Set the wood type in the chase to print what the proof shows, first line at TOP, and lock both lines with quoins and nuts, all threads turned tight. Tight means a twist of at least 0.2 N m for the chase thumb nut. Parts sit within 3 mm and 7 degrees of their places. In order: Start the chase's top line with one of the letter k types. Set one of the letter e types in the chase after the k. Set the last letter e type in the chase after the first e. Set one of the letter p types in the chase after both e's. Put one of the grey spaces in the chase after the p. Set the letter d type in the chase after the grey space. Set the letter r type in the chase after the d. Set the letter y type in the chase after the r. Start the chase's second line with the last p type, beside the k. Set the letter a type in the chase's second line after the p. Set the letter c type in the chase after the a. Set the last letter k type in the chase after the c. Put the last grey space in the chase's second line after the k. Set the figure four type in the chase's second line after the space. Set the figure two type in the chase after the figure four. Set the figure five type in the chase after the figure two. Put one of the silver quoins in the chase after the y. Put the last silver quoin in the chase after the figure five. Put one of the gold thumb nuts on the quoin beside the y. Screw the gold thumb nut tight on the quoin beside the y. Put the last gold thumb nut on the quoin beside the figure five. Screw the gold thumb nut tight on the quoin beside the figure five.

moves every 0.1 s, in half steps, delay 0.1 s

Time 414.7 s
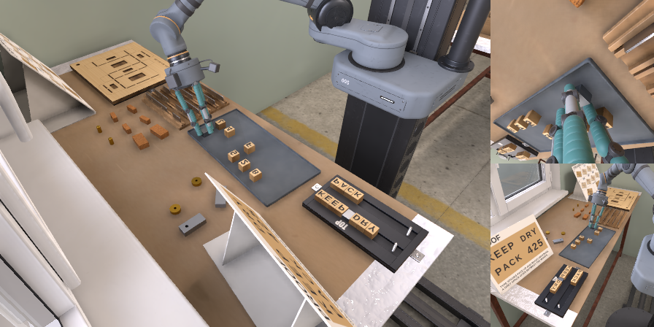C543 R466662460529588463447548570031e493563494

R524442483
R552450462502498499500
R574470445503498497505
R582488438502498495500e545472471
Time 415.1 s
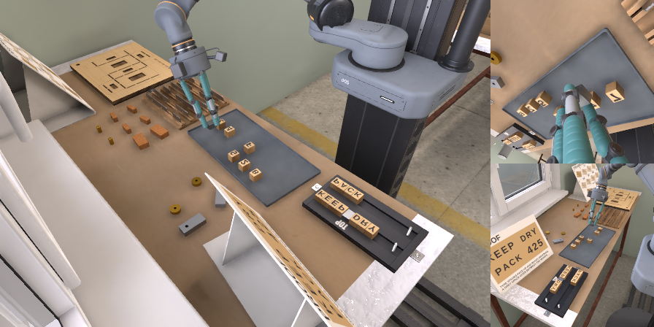C543 R474651454529589464446546571031e499554492

R584498437e545476471
R582498440501498497500e541476466
R582498440501498497500
R584500437501496496500
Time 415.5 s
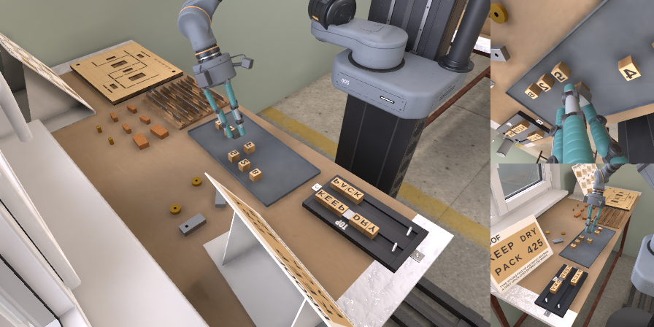C543 R492650440531589466446546571031e509547485

R584500437
R584500437501498497500
R584500437503498497500
R584500437503498497500
